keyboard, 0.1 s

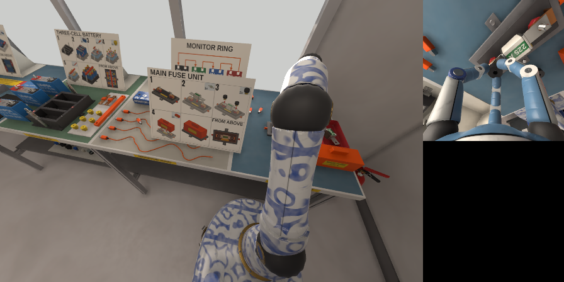R 317 478 484, 1 100 -1, 6 -1 -100, 21, tips 0 -16 146, 21 3 146, -11 14 145. Base. Camera 541, 0 79 61, 100 0 0

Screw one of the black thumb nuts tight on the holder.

> e4 x16 thumb 0 1 -1 middle 1 -2 -2
